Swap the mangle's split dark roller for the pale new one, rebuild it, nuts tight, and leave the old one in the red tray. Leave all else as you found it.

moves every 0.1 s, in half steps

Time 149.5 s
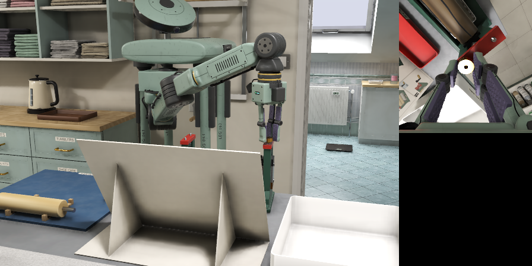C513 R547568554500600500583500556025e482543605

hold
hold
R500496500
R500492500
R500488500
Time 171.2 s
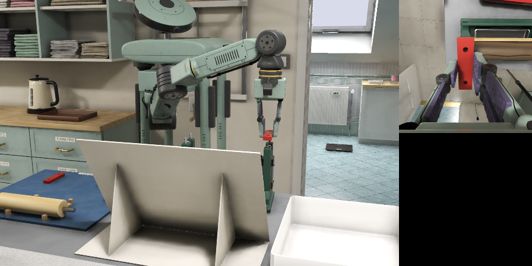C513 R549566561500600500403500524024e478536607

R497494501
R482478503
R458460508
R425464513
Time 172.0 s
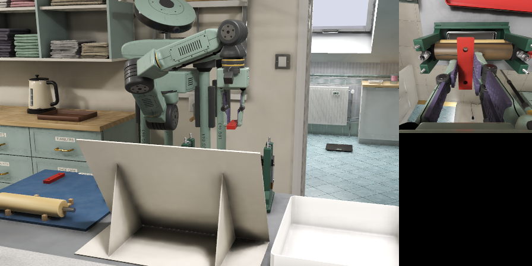C513 R521559566501600499403501525024e448531610

R377498522502502501500e390508528
R376498521
R377498522
R378500521503502502500
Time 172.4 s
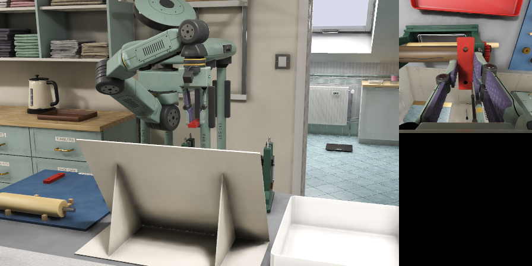C513 R497558570501600499403501526024e424533618

R380504522
R378510521
R380516522e418532551
R380526522500502500500
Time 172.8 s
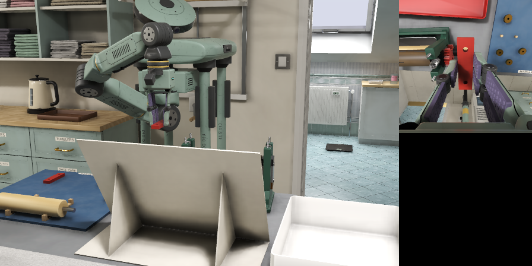C513 R470560574501600500404501527024e405538629

R381534520e427518575
R384538519502502501500e437512579
R384538522e442522575
R388538520e453510579
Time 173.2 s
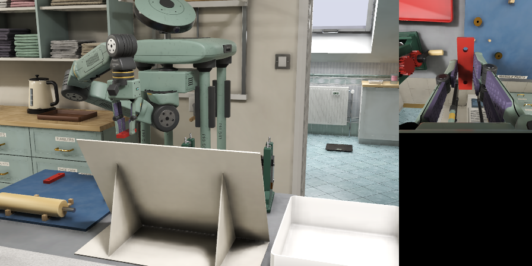C513 R444568579501600500404501528024e390543646

R387540519e459512576
R386538520500502500500e464516572
R388538520e473508572
R388540520499502502500e477512566
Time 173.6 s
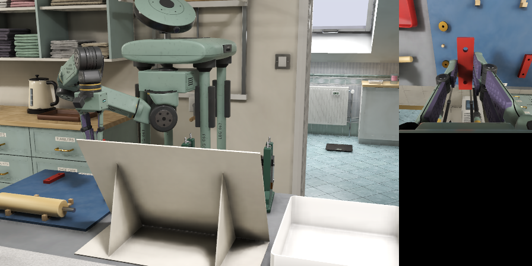C513 R416578584501600500404501529024e382545663

R388538520e477528554
R386540520e482522550
R388540520502502501500e490504548
R386538520e493506540
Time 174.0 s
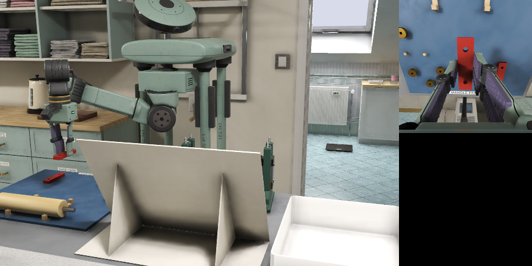C513 R391587588501600500405501530024e378549674

R386538520499502502500
R388542520
R394548518
R412566515
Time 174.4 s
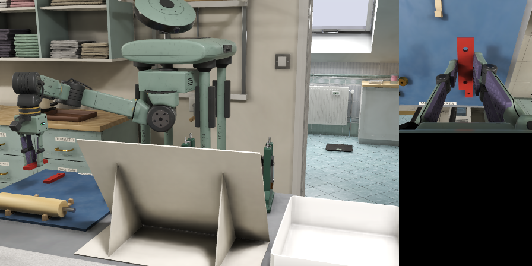C513 R369595592501600500405501531024e375555680

R436580511499502502500
R461578507
R483562501
R498536499
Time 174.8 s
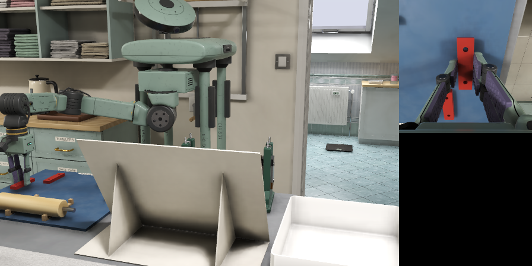C513 R356613594500600500405500531024e374563682

R503518499
hold
hold
R500500500
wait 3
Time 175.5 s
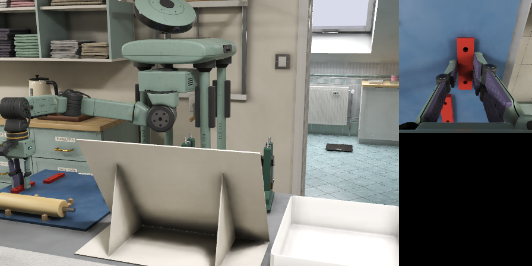C513 R356615594500600500405500532024e373564682

R500500500500500500512
hold
hold
hold
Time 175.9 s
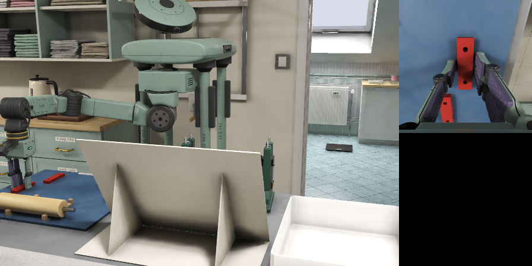C513 R356615594500600500405500532030e373564682

hold
hold
R500496500
R500482500
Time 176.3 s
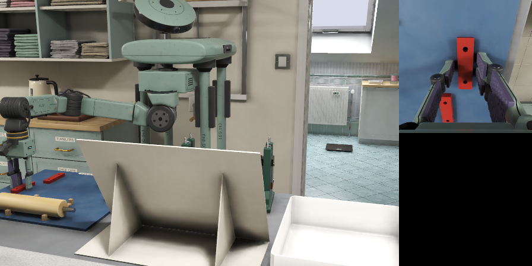C513 R356614594500600500405500532036e373564682

R505466499500500500508
R521450496497500501500
R544440496492500502500
R574440493486498503500
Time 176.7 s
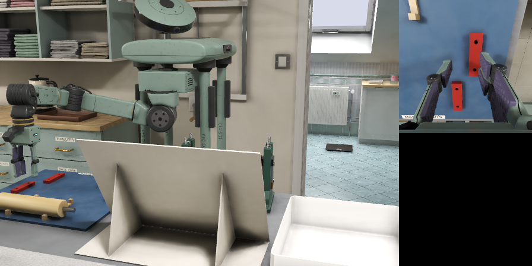C513 R363603593499600495405500531044e374559683

R598446491485498505500
R610454491484498507500
R616456490484498504500
R617456488482498503500
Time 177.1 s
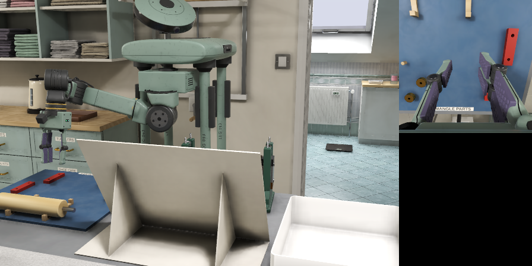C513 R384593591494599484405499530044e376553688

R617458488482498503500
R617458488484498504500
R616456490485498502500e509472477
R618456489482498503500e510472471
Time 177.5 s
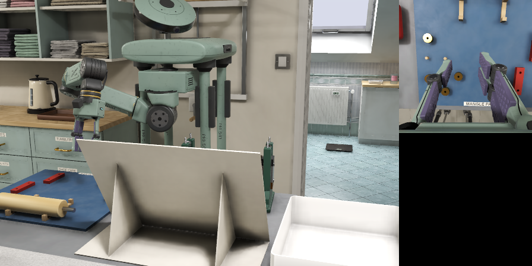C513 R413582589490595470404500529044e378546686

R617456488482496503500e505490452
R617456488484496504500e509486438
R617456488484498504500e514486422
R619456487482498503500e523476418
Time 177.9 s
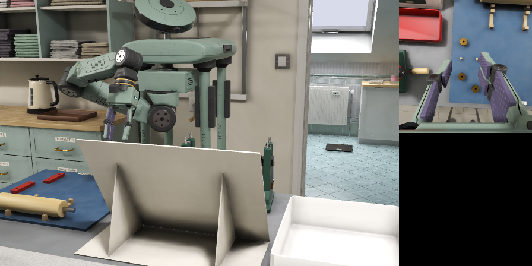C513 R439573587487589457404499527044e381542673

R618456489482498503500e531478409
R616456490482498503500e543468409
R615460487484498504500e553468403
R621466488484496504500e566468397
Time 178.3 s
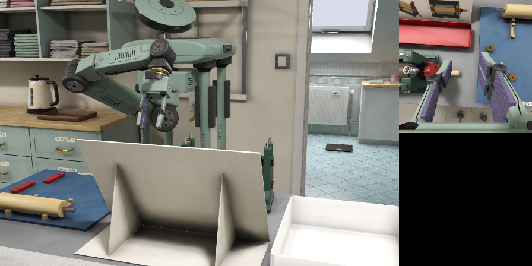C513 R465563585485582445403500526044e390535653

R617476488482496503500e572476403
R613488490482498503500e579478410
R596500492487498502500e575488421
R574508493492498502500e560490442
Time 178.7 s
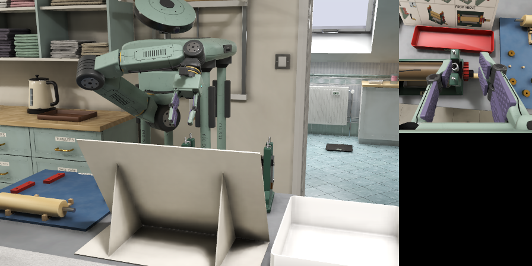C513 R488561583484576436403500524044e407530633

R547512495495498501500
R522508499
hold
hold
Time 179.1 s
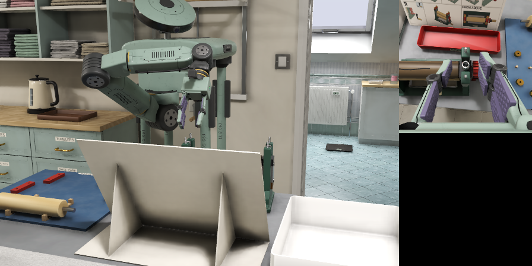C513 R492563582484574435403500524044e413528629

R498524499
R498548499e493522489
R498562499e494546471
R498562499e497550466
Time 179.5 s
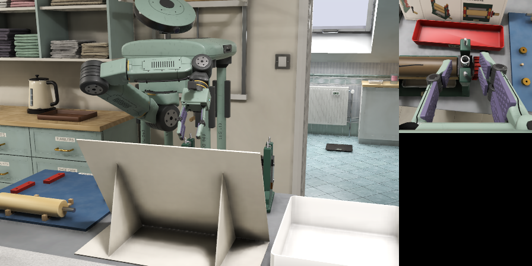C513 R492574582484574435403500524044e412534626

R500558500e497534477
R502548501
R500532500
R500516500
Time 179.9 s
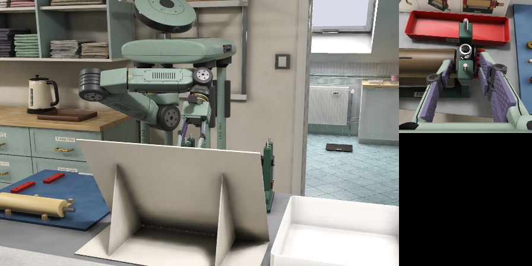C513 R492583582484574435403500524044e412539622

hold
hold
R498500499501500498460
R498500499500500500460
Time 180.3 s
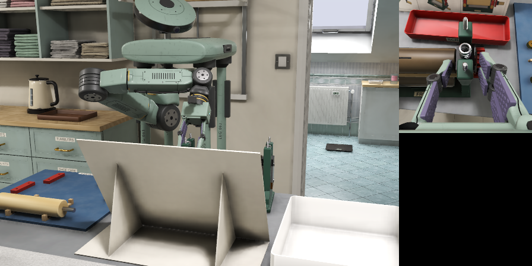C513 R492583582484575435403500524043e411540622

R500502500500500500460
R503502499500500500460
hold
hold
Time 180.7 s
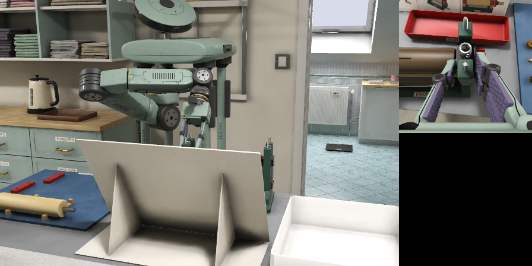C513 R492583582484574435403500524031e412539622

hold
hold
hold
hold
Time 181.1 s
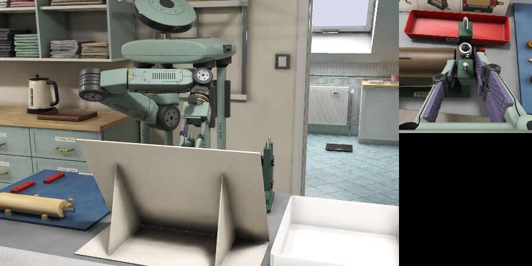C513 R492583582484574435403500524031e412539622

R498492499
R498482499
R500466500
R500450500
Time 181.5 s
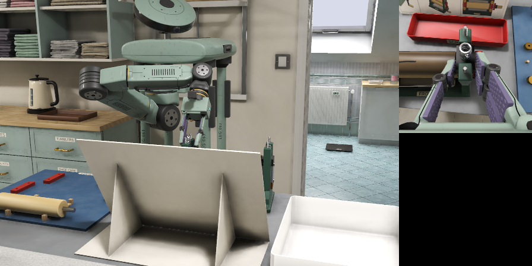C513 R492577582484575435403500524031e412538623

R500444500
R500444500
R500444500
R500448500
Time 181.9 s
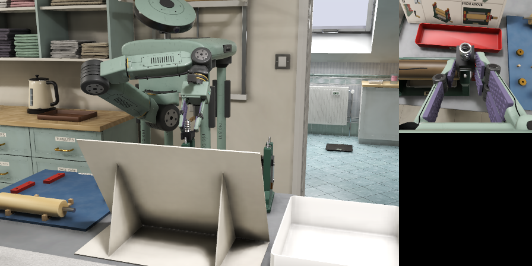C513 R492565582484575435403500524031e412534625

R500468500
R500488500
hold
hold
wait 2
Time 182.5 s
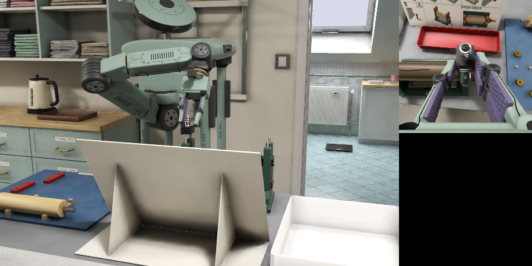C513 R492562582484574435403500524031e413532626

R478498506e480514507
R451498513
R430500516
R417502518
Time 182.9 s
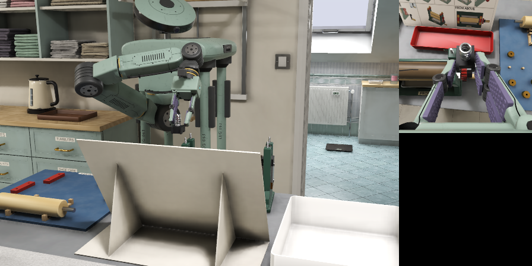C513 R483562584485574435403500524031e404537631

R409510516e424536569
R404518513e423532587
R405524507e430542586
R404528501e436538599
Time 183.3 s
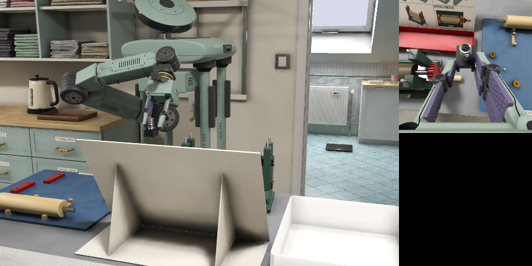C513 R462566587484574435403500524031e387546648

R408532499e446544594
R408534499e454562582
R409536497
R410536495
